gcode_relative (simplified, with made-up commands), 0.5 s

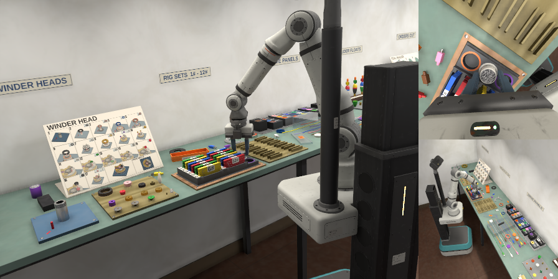R 381 254 45, 8 -5 -100, -57 -83 0, 43. Base. Camera -875 728 509, 93 -25 -28, -29 -95 -8

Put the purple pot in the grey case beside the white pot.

G91 G1 X0.0 Y-0.1 Z0.5 A-0.3 B0.0 C0.0 S41.6
